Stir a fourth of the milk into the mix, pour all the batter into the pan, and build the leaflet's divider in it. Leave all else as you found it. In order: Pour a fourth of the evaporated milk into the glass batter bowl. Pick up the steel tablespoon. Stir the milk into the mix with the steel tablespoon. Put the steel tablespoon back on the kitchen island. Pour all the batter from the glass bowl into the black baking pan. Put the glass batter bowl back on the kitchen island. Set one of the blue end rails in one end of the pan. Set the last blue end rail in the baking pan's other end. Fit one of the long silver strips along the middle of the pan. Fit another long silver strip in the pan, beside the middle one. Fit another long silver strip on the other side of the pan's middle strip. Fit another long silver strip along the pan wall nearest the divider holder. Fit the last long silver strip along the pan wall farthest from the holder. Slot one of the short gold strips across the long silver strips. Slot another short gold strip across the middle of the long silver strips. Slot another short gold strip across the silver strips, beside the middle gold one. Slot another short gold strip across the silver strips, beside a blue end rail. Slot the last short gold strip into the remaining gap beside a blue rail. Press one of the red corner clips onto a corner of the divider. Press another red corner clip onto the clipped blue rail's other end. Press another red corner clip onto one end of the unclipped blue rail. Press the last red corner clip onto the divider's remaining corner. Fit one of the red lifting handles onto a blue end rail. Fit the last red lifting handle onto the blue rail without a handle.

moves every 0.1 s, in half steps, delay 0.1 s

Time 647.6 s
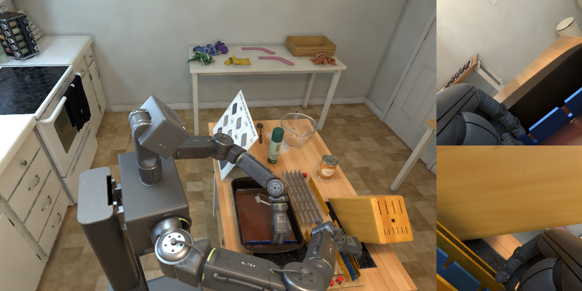C540 R622727379520598502597479509005t512531604i520549605m505548605r492534556l482533550e548661319 L560733393500597478493522597000t514467604i521455606m506454606r491464547l481465543e506684474

L497500501i499498500
hold
Lm499499500
hold
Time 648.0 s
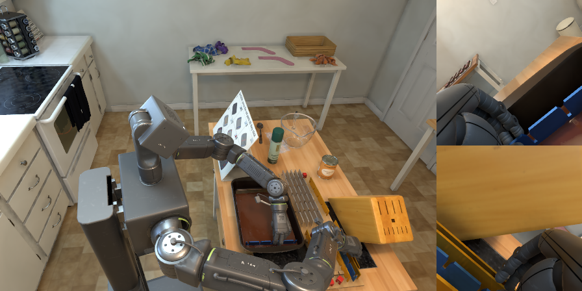C540 R622727379520598502597479509005t512531604i520549605m505548605r492534556l482533550e548661319 L560733393500597478493522597003t513468603i520453605m505453604r491464547l481465543e506685474

hold
Lm500498501
L497496501i500501499m501500500r501502508l501503507
L497480501t500494498i499504498m501502499r500502506l501502506
